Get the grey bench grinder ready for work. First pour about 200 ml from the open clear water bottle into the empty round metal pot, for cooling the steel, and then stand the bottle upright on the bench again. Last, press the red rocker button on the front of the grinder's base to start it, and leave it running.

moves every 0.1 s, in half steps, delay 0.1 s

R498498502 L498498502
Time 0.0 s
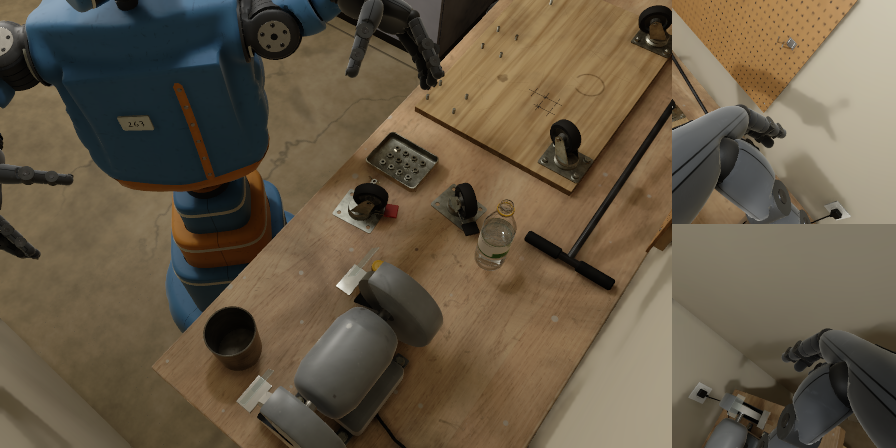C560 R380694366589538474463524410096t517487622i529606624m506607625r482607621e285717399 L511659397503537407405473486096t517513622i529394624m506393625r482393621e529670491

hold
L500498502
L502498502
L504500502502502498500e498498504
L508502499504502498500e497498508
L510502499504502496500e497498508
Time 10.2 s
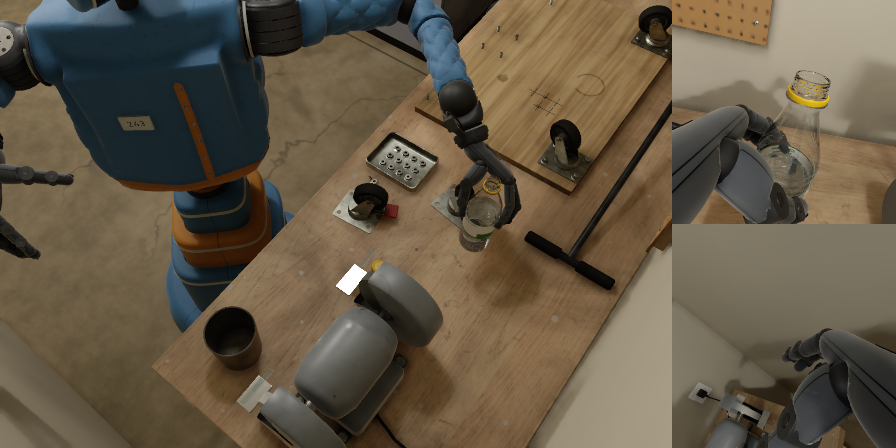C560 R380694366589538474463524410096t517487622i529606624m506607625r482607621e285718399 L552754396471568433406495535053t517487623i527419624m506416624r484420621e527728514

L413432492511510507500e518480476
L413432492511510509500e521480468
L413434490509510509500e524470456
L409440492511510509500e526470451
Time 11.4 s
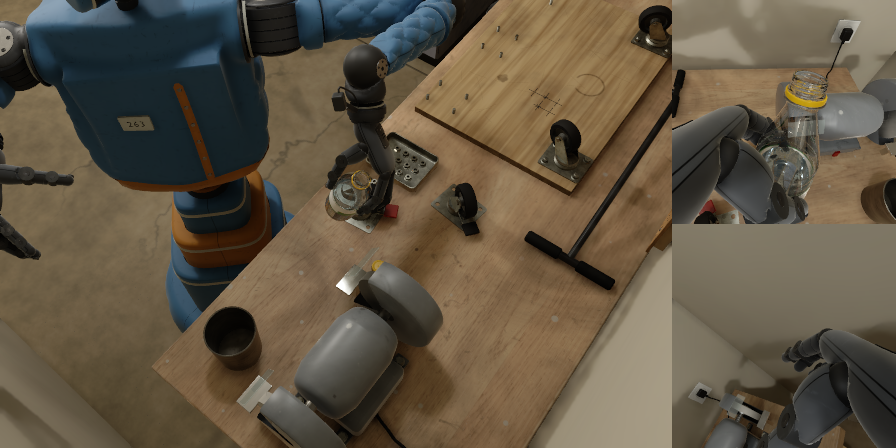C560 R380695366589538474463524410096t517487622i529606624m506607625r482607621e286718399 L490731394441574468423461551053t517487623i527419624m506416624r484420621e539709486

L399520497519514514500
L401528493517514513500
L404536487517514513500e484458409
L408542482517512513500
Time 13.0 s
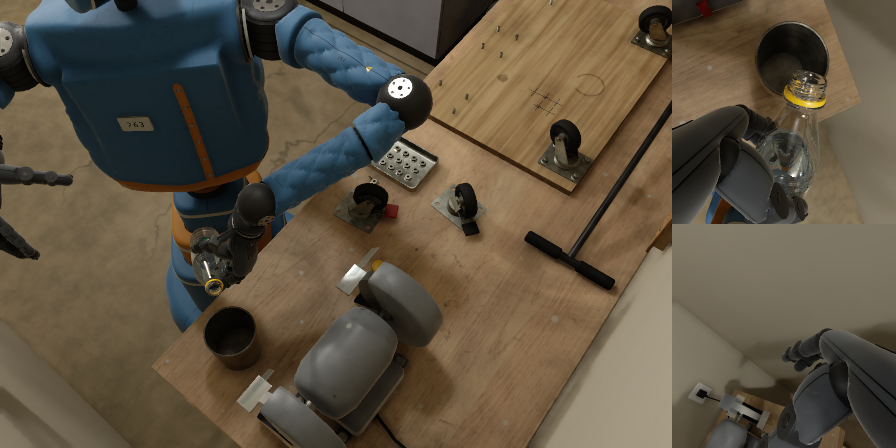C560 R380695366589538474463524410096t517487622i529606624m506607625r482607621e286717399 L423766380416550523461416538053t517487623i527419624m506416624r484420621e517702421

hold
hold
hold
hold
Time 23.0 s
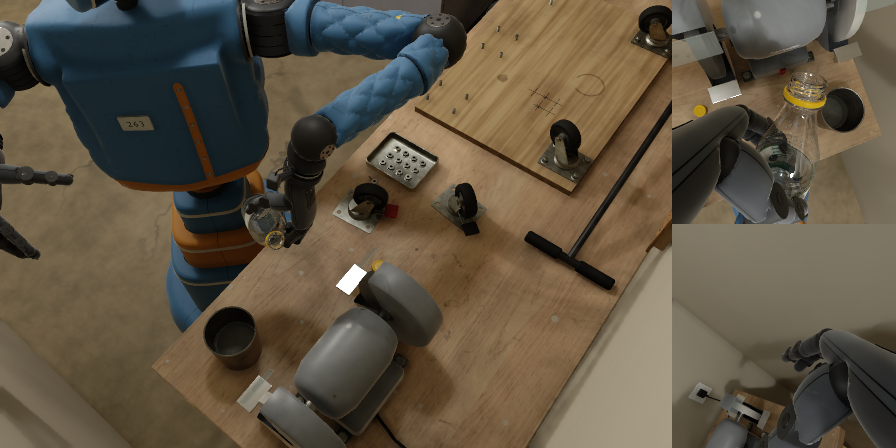C560 R380694366589538474463524410096t517487622i529606624m506607625r482607621e285717399 L457737386421561509447427543053t516487624i527420625m506416625r484420621e534695451

L591446512479492488500
L595458511479490486500
L600472513479488486500
L602482513479488486500
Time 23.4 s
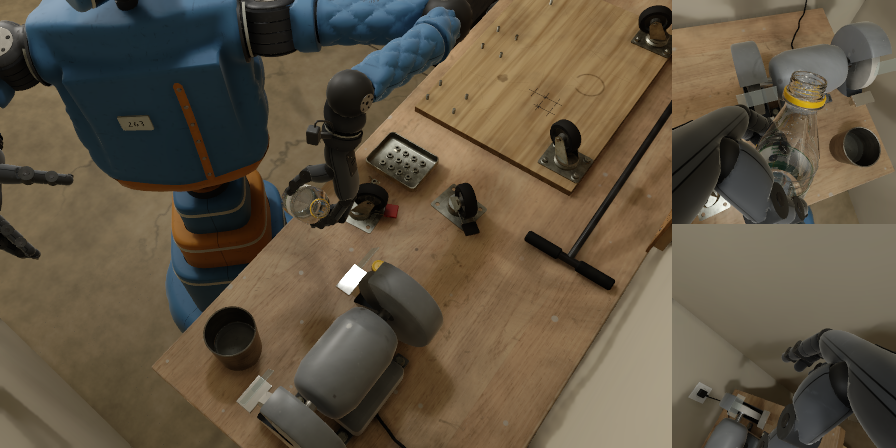C560 R380694366589538474463524410096t517487622i529606624m506607625r482607621e285717399 L477726388428569492437440550053t516487624i527420625m506416625r484420621e538698467

L602490513481488486500
L602496513481488486500
Re500498500 L602502513481488486500e496544563
L602508513481488486500
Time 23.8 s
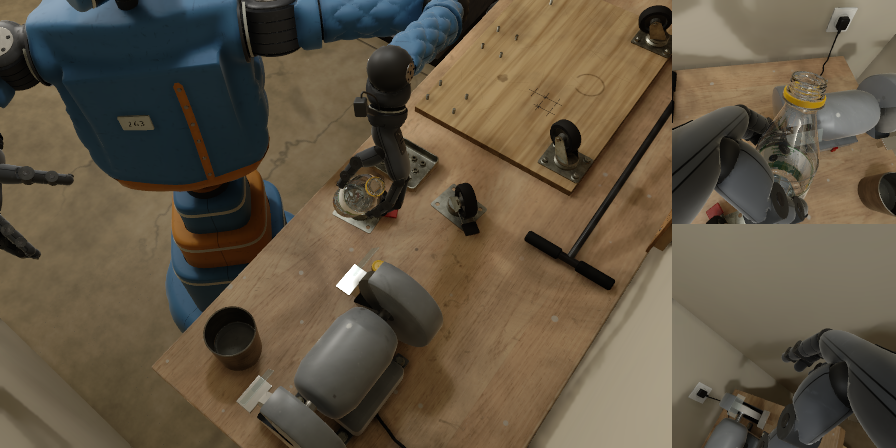C560 R380694366589538474463524410096t517487622i529606624m506607625r482607621e285717399 L500724390437574475427455552053t516487624i527420625m506416625r484420621e539706484

L597518511481488486500
L593532512481486488500
L589544512483488487500
L585554510485488487500e482532546
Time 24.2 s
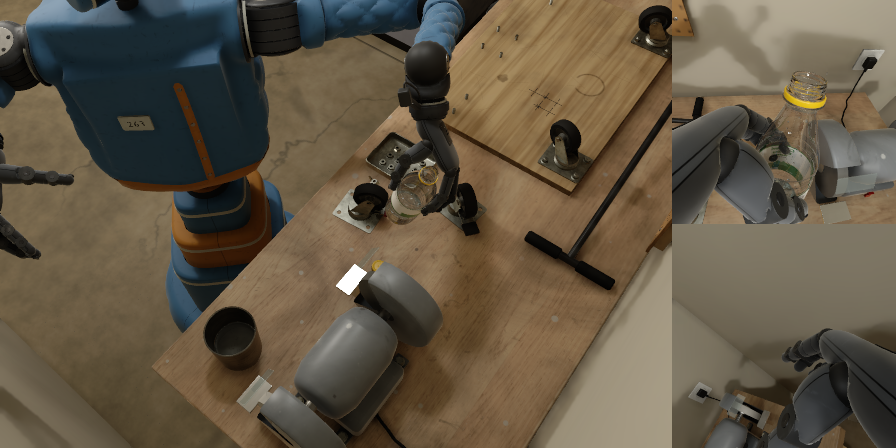C560 R380694366589538474463524410096t517487622i529606624m506607625r482607621e285717399 L523729392448575459419471550053t516487624i527420625m506416625r484420621e536715497

L579560509487490489500e483530538
L577564509487490491500e483526536
L577566509487490491500
L577564509485490489500
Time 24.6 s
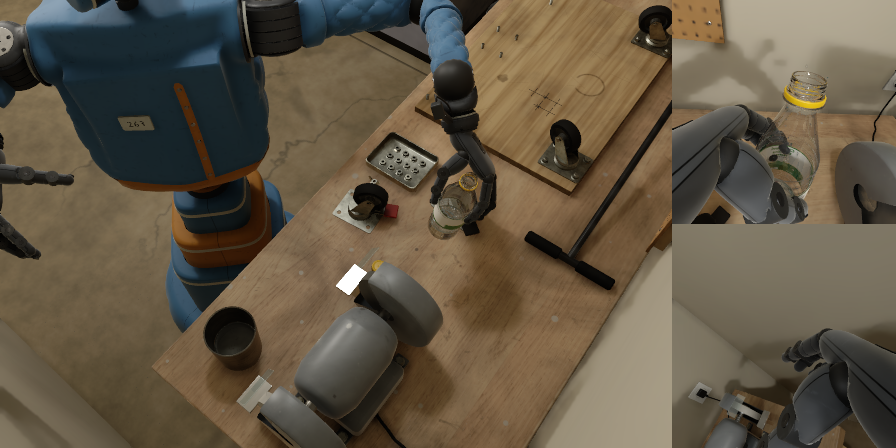C560 R380695366589538474463524410096t517487622i529606624m506607625r482607621e285717399 L542743393457574447413483546053t516487624i527420625m506416625r484420621e532722507

L573566509487488489500
L569564508487490491500e494516505
L557562505489492493500e496520498
L542558502491492495500
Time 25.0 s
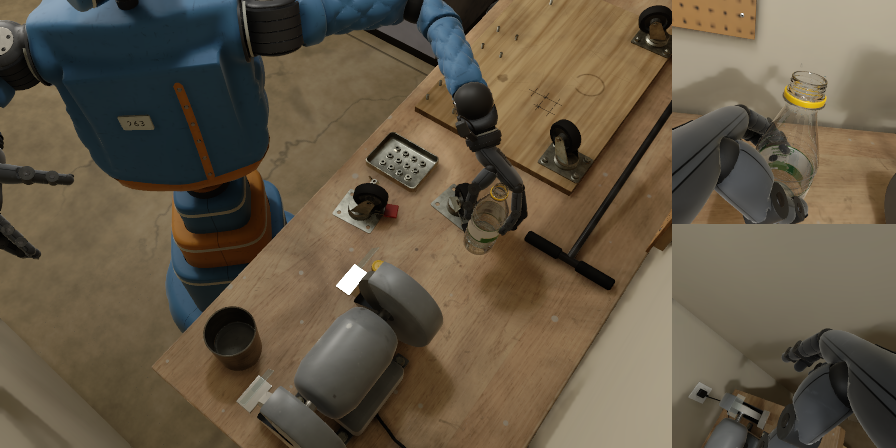C560 R380695366589538474463524410096t517487622i529606624m506607625r482607621e285717399 L559758395467571438409494541053t516488624i527420625m506416625r484420621e530725510

L522552498
L504546498498498498500
L498534498
L498522498
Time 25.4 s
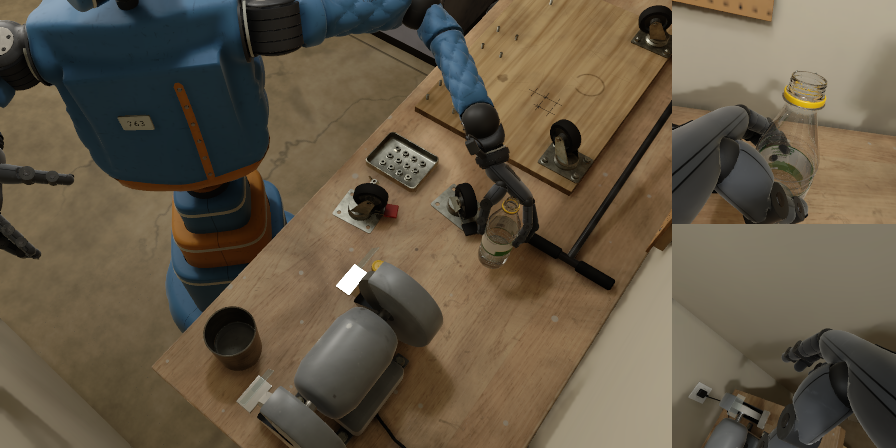C560 R380694366589538474463524410096t517487622i529606624m506607625r482607621e285717399 L565771394471569434408498538053t516488624i527420625m506416625r484420621e530727509

L496508500
hold
L498498502
hold
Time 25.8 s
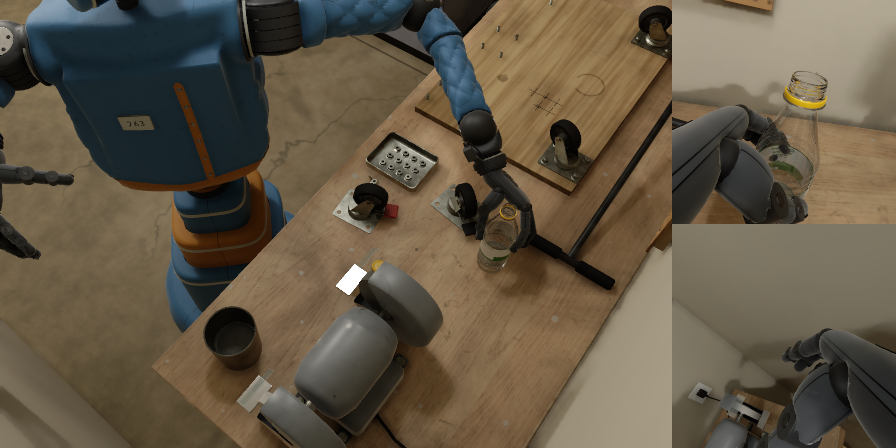C560 R380694366589538474463524410096t517487622i529606624m506607625r482607621e285717399 L565774394471569433407498538053t516488624i527420625m506416625r484420621e530727508

L498498502
hold
Lt502475496i499514498m500508499r500503500
Lt501490499i500506500m500504500r500501500
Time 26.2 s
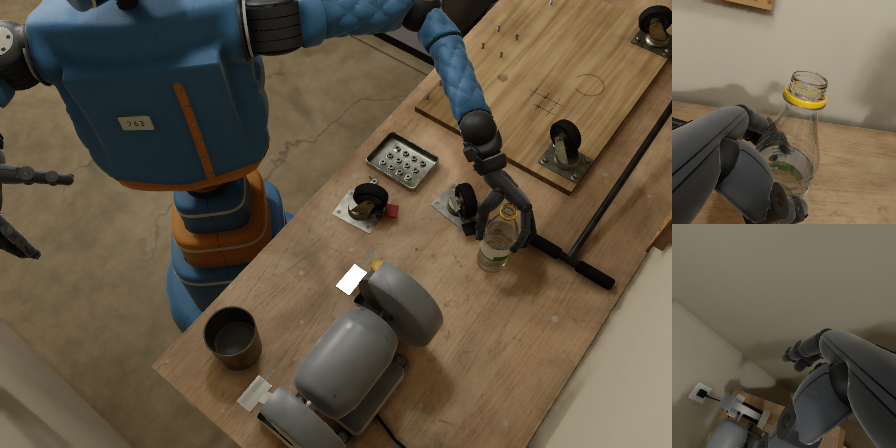C560 R380694366589538474463524410096t517487622i529606624m506607625r482607621e285717399 L565774394471569434407498538053t516488624i527420625m506416625r484420621e530727508

Lt500501500i500499500m500499500r500499500
Lt500501500i500499500
Lt500501500i500498500m500498500r500498500
Lt500501500i500498500m500498500r500497500
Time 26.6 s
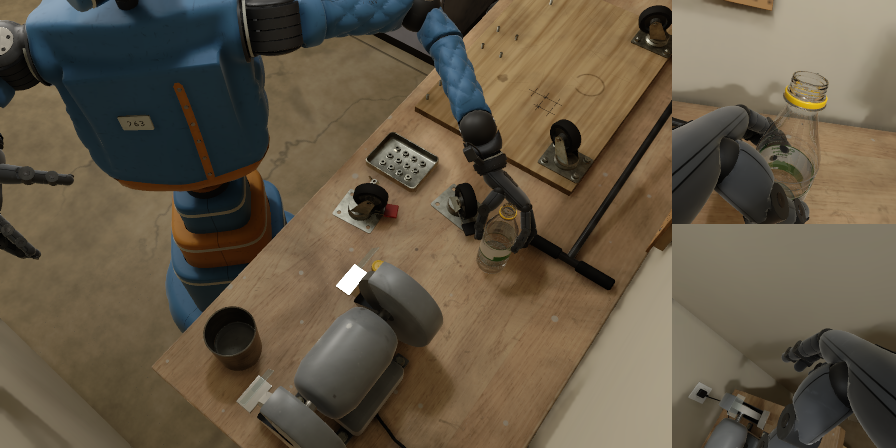C560 R380694366589538474463524410096t517487622i529606624m506607625r482607621e285717399 L565774394471569434407498538058t516490624i527418625m506415625r484419621e530727508

Lt500503500i500496500m500496500r500495500
Lt500510500i501490500m500491500r499490500
Lt500514500i501486500m500486500r499487500
Lt500512500i501488500m500488500r499488500
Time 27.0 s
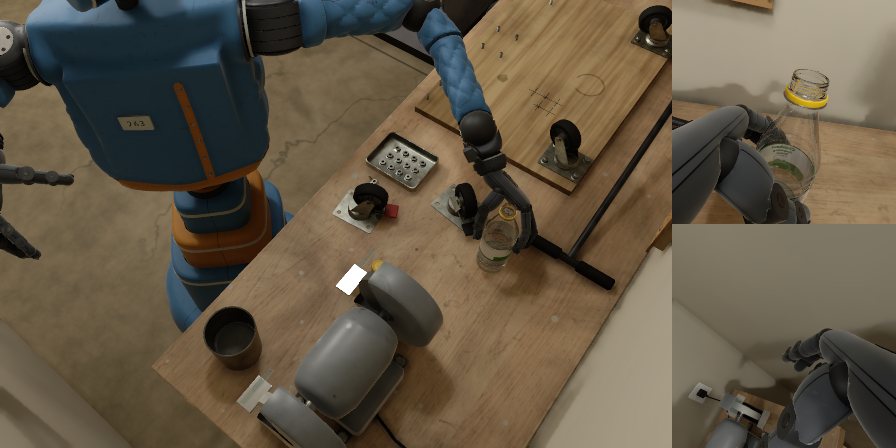C560 R380695366589538474463524410096t517487622i529606624m506607625r482607621e285717399 L565774394471569434407498538067t516495624i527413625m506410625r484413621e530727508

Lm500495500r499492500
Lt501502500
Lm500501500
hold
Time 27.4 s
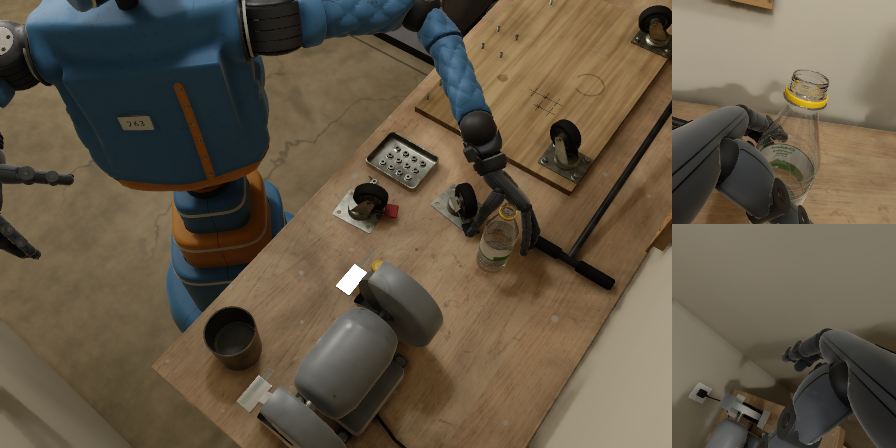C560 R380694366589538474463524410096t517487622i529606624m506607625r482607621e285717399 L565774394471569434407498538090t516507624i528400625m506399625r483400621e530727508

hold
hold
hold
L496496502
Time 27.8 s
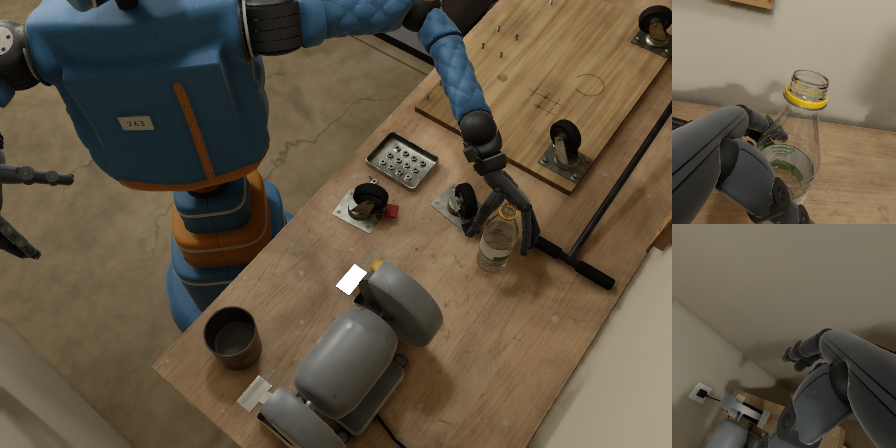C560 R380694366589538474463524410096t517487622i529606624m506607625r482607621e285717399 L565774394471569434407498538090t517507624i528400625m506400625r483400621e530727508

hold
hold
L506480518e495500512
L511462535
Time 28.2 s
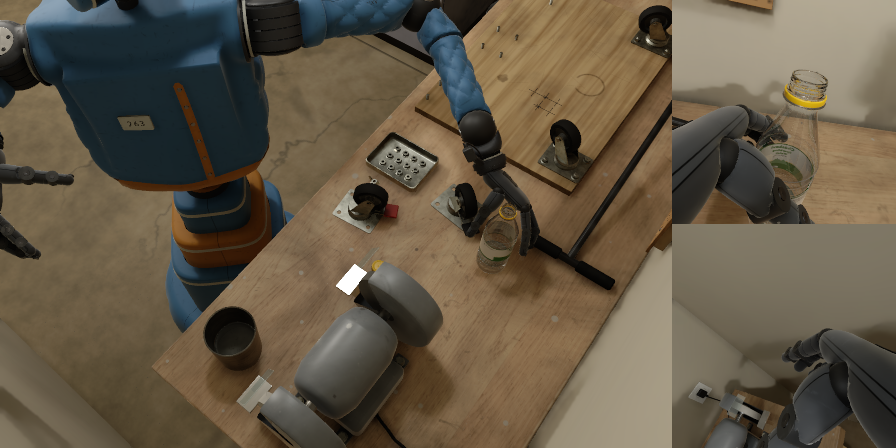C560 R380694366589538474463524410096t517487622i529606624m506607625r482607621e285717399 L565774394471569434407498538090t517507624i528400625m506400625r483400621e530727508

L515446551500502498500
L515432557499502494500
L502414550503506488500e480488542
L485402535506512481500e485490530
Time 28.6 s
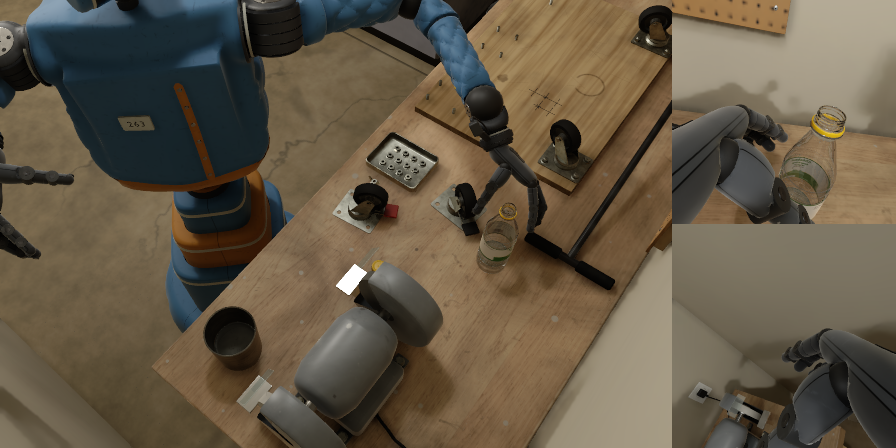C560 R380694366589538474463524410096t517487622i529606624m506607625r482607621e285717399 L568764403472570434408500538090t517507624i528400625m506400625r483400621e527724516

L470398519508516475500e492480521
L460400506510516473500e499480510
L451406496511516471500e506482497
L445418491511516471500e509484491
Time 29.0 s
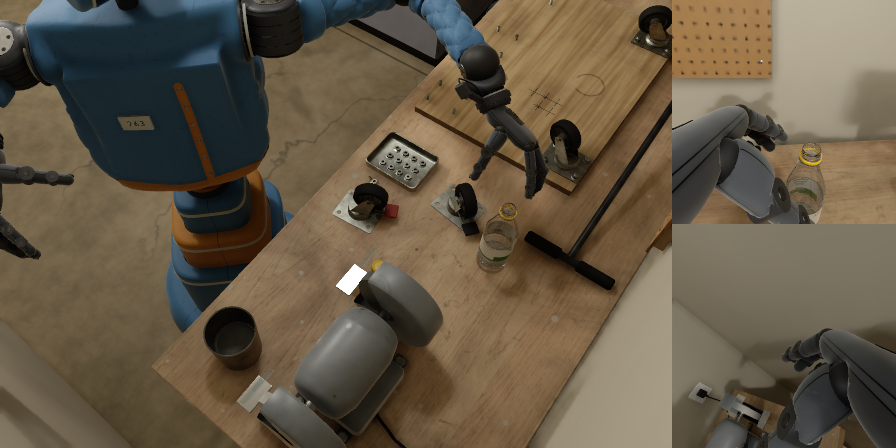C560 R380695366589538474463524410096t517487622i529606624m506607625r482607621e285717399 L563743408479578441413512548090t517507624i528400625m506400625r483400621e524721521

L436438484512516473500
L427458474514516473500
L415478466516516472500
L406492460516516472500e528480453
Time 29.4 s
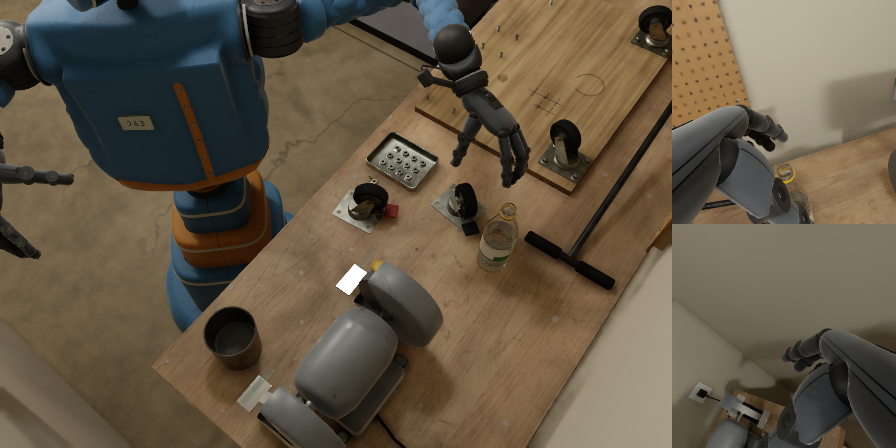C560 R380694366589538474463524410096t517487622i529606624m506607625r482607621e285717399 L550730405490587451423525559090t517507624i528400625m506400625r483400621e527717518

L404500456516514472500e532482437
L404502456516514472500e535476421
L402504457516514474500e534472405
L402506457516514474500
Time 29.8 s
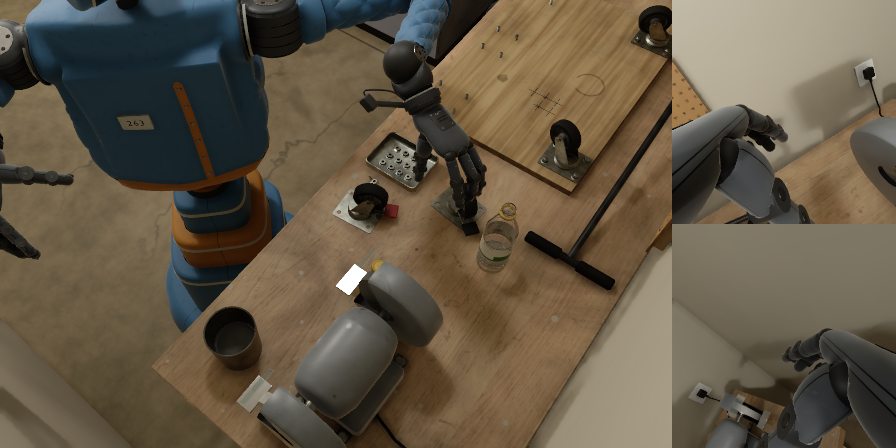C560 R380694366589538474463524410096t517487622i529606624m506607625r482607621e285717400 L530730395505593463437532571090t517507624i528400625m506400625r483400621e534712505

L402504457518514472500
L402506457518514472500
L402506457516516472500
L402506457516516472500
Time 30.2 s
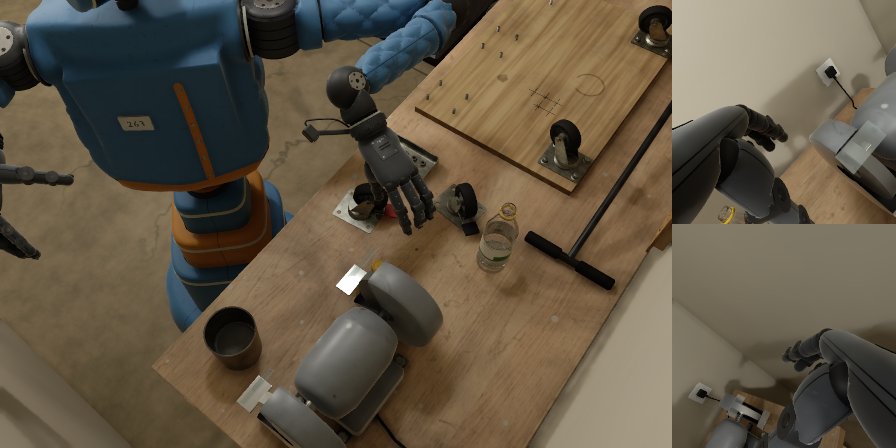C560 R380694366589538474463524410096t517487622i529606624m506607625r482607621e285717399 L510732386520594474451533581090t517507624i528400625m506400625r483400621e539705478

L402504459518514472500e464472345
L402506459518514472500e448470350
L400512459518514474500e433474359
L404524460518512474500e420476371
